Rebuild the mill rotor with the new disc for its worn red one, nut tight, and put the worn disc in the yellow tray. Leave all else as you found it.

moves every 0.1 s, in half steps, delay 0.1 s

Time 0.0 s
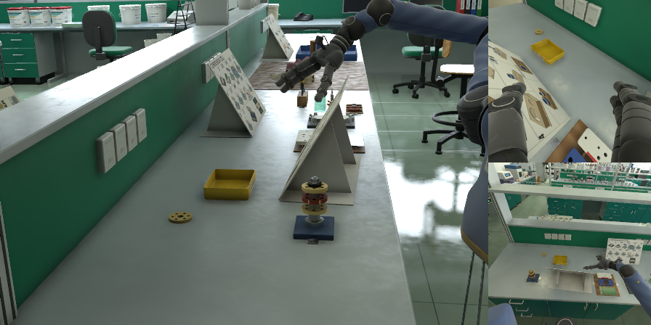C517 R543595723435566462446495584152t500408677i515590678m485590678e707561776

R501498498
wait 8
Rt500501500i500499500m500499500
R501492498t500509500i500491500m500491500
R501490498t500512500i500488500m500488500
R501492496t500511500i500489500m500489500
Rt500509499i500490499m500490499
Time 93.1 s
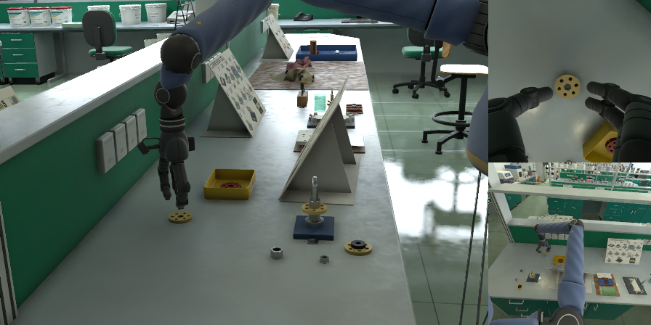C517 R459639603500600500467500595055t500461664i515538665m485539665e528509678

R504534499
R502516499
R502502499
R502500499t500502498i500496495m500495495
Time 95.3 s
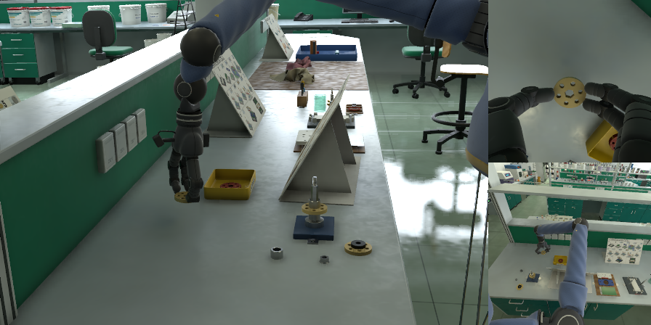C517 R466633601488599498464498593047t500464660i515533660m485533660e532502687

R601444476493488529500
R600450473495486517500
R599452475498486508500e522466517
R599454475500488500500e519462506
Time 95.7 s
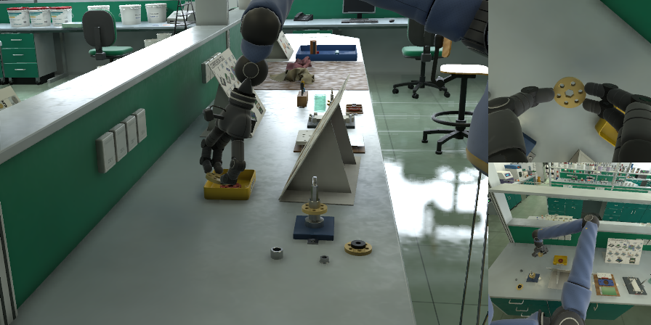C517 R486620596467594491456493590047t500464660i515533660m485533660e539494699

R602456474503488497500e515464498
R602462474505488491500e512466489
R602470472506488485500e506468479
R603478468509488476500e499474462
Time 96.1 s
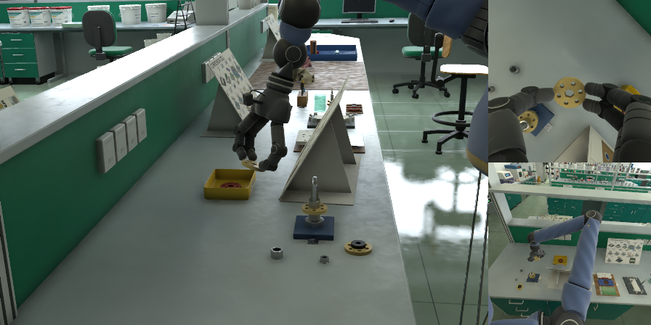C517 R508611591468594489448493585047t500464660i515533660m485533660e543484698

R602488466514488467500e492480450
R594500465517492463500
R583510466517498465500
R561520476512500474500
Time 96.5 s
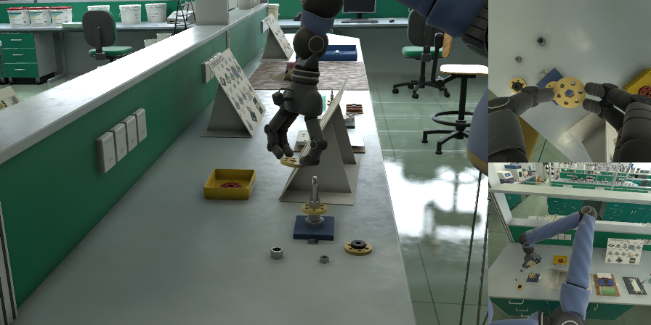C517 R529609584488599495441497581047t500464660i515533660m485533660e542479687

R538524486506500485500
R519516493
hold
R501498496
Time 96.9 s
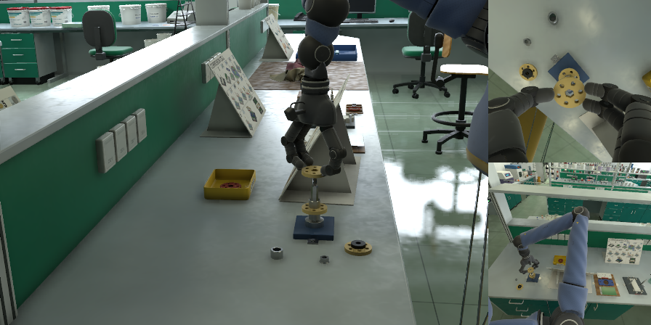C517 R539613581499600500441499580047t500464660i515533660m485533660e539481680

hold
hold
R502498499
hold
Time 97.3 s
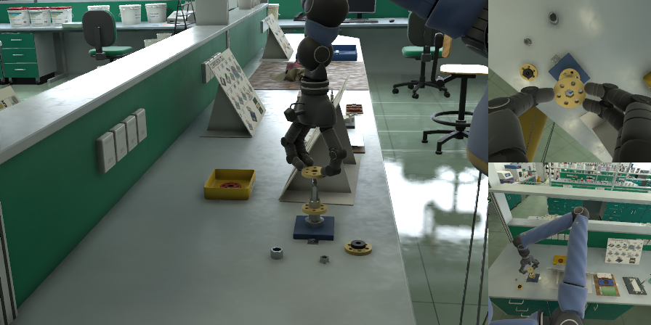C517 R538613581500600500441500580047t500464660i515533660m485533660e538482679

hold
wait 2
R502508499496500499500
R502518501494500500500
R501526502496500501500
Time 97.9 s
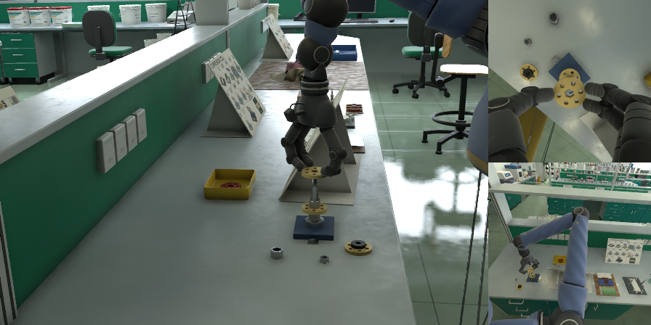C517 R539614581500600499441501580047t500464660i515533660m485533660e538483681

R502528499e490520505
R503526497e492516500
R503518497
R502508499
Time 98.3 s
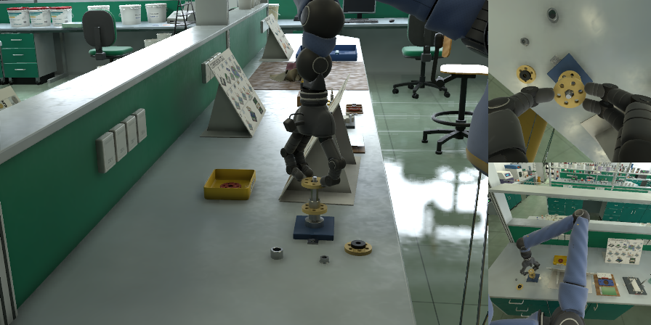C517 R538620581500600497441502580047t500464660i515533660m485533660e536487681

hold
hold
R502518499
R502536499
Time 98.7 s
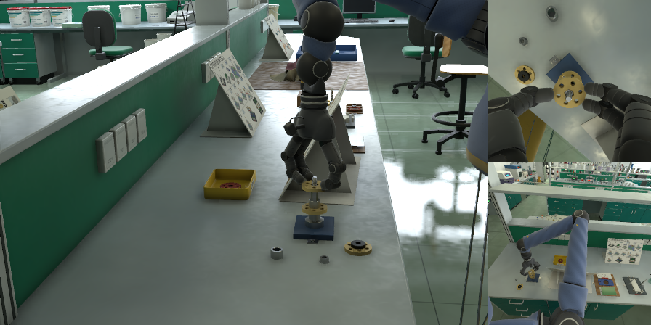C517 R539622581500600497441502580047t500463660i515532660m485533660e536488681

R501536498
R501522498t500504499i500498500m500497499
R502508499t500501500i500499500m500499500
Rt500499501i500501500m500501500
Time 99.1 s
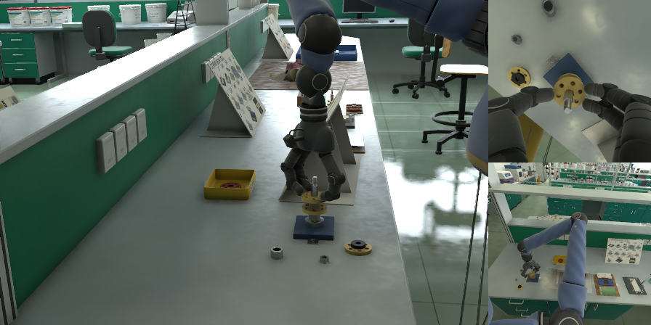C517 R538629581500600497441502580047t500463660i515532660m485533660e533493680

Rt500498503i500502501m500502502
Rt500496506i500504503m500504504
hold
Rt500497504
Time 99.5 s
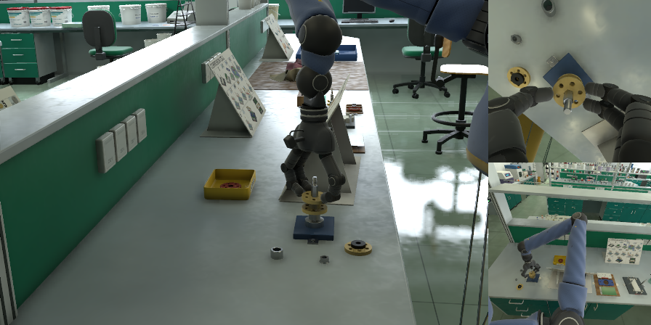C517 R538629581500600497441502580051t500461663i515534661m485535662e533493680

R502498499t500500501
Rt500497501
Rt500499500
Rt500501498
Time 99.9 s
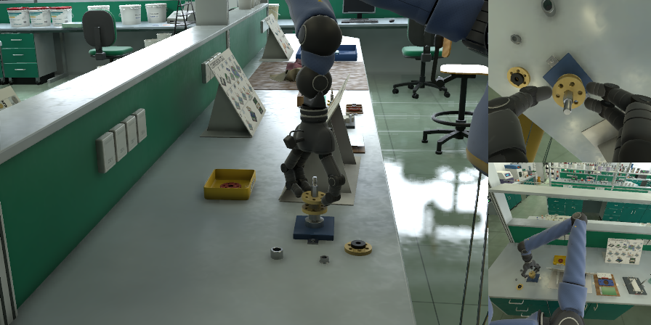C517 R538629581500600497441502580056t500458667i515536663m485537664e533493680

Rt500504497i500502502m500501501
hold
hold
Rm500500501
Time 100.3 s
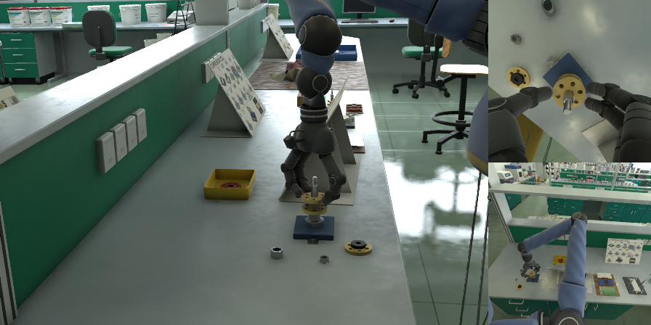C517 R538629581500600497441502580056t500460665i515538665m485538664e533493680

R502488499
R502470499
R502456499
R502452499e516470511
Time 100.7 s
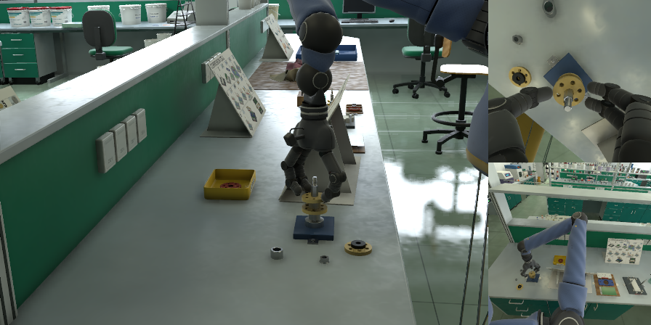C517 R538626581500600497441502580055t500460664i515538665m485538665e534491680

R502452499e516468515
R503452497e515474513
R498456491t500508495i500491495m500492495e512476508
R489458480t500512495i500488495m500488495
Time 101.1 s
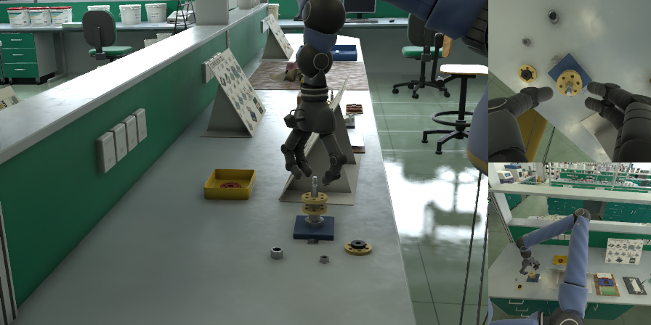C517 R539616581500600497441502580055t500461664i515538665m485538665e538484682

R478468460501502498500i500489496
R464484437502506499500t500506498i500493498m500492498
R454496424502506501500
R452500417502506501500i500497500
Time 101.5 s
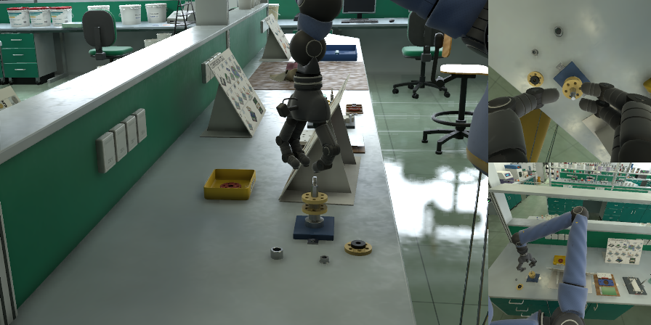C517 R533610573501600497442502582032t500472659i515527660m485527660e538481676

R453508419502506501500t500502500
R454520422501506502500e483518416
R458538431501506502500
R466560444501506502500
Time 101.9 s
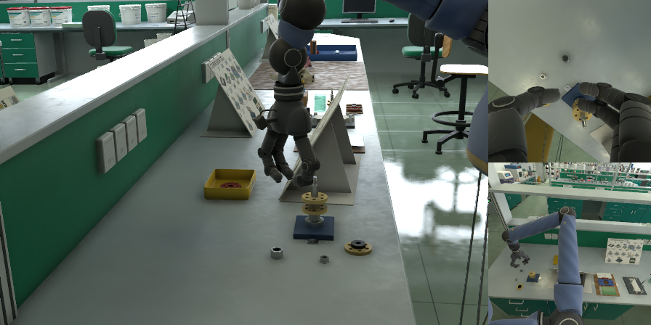C517 R522613556501600499446501584028t500474659i515524660m485524660e534484657

R477576460
R487582475499504502500
R495572490
R501556496
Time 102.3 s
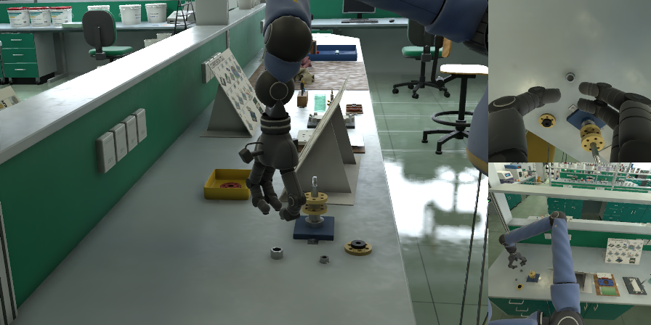C517 R516628547501600501449500586027t500474659i515524660m485524660e529494645

R503532497
R502512499
hold
hold
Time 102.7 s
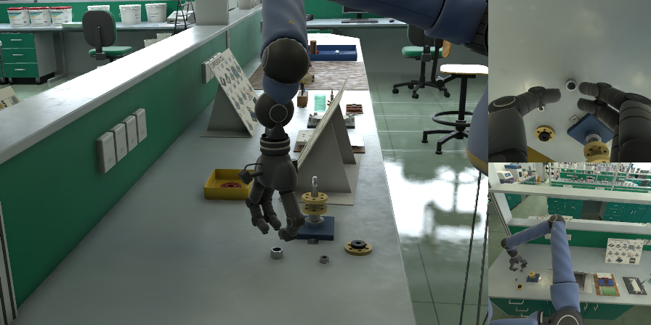C517 R516636546500600500449500586027t500474659i515524660m485524660e527500644

hold
hold
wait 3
R502518499
R502538499
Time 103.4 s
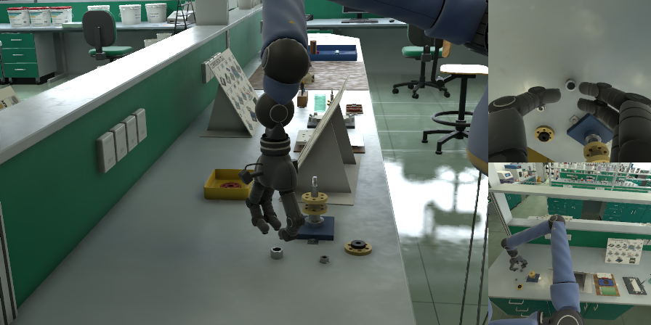C517 R516636547500600500449500586027t500474659i515524660m485524660e527500644

R502546499e491530487
R501540498
R502530499
R502522501
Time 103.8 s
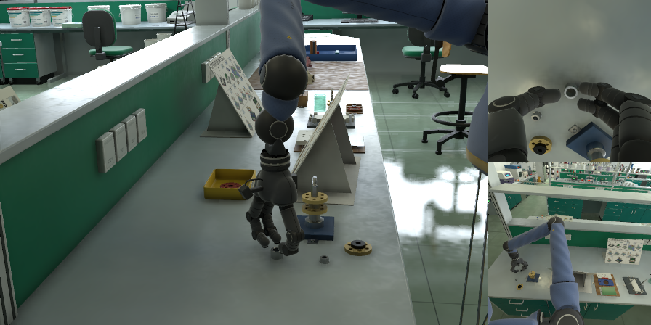C517 R516645547500600500449500586027t500474659i515524660m485524660e525505642

R502510499
R502504499
hold
hold
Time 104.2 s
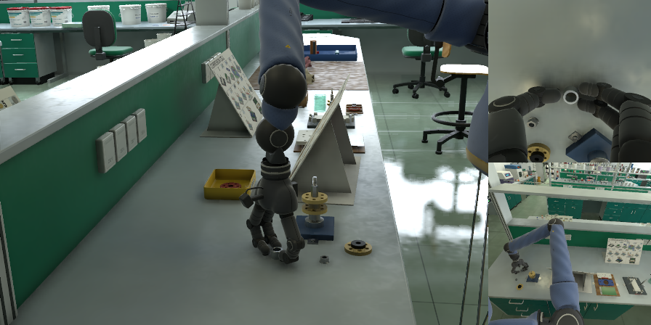C517 R516649547500600500449500586027t500474659i515524660m485524660e525508641

Rt500503500i500496500m500496500
Rt500504500i500495500m500495500
Rt500504500i500495500m500495500
Rt500504500i500495500m500495500
Rt500503500i500495500m500495500
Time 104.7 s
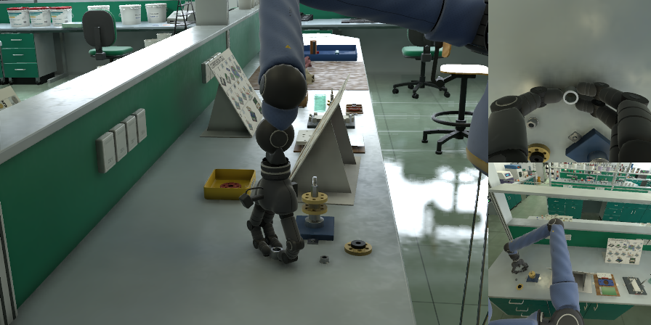C517 R516649547500600500449500586020t500478659i515520660m485520660e525508642

Rt500498500i500495500m500501500
Rt500500499i500499499m500499499
Rt500502498i500498498m500498499
Rt500504498i500499498m500497499
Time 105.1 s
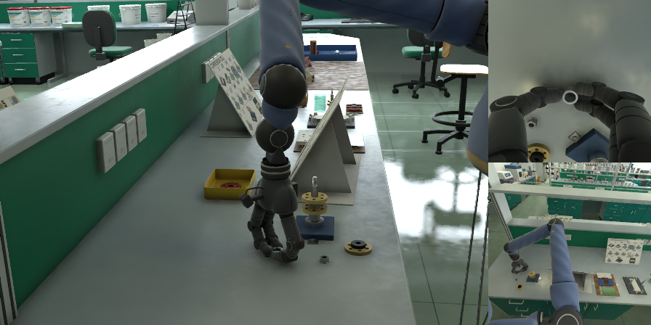C517 R516649547500600500449500586018t500477659i515517661m485519660e525508642

Rt500502499i500500499m500499499
Rt500503499i500498499m500498499
hold
Rt500503499i500497499m500497499
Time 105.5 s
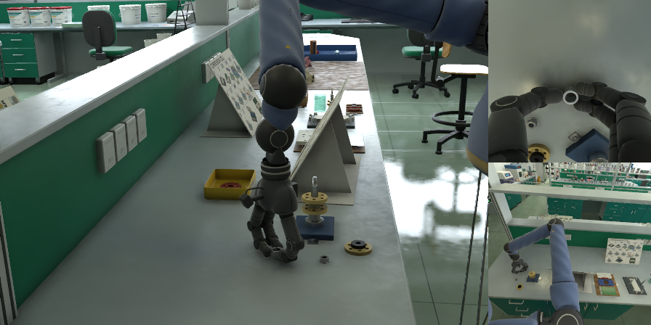C517 R516649547500600500449500586017t500479658i515517660m485518660e525508642

R502494499t500503499
R502476499
R502454499t500504499i500496499
R502434499m500497499
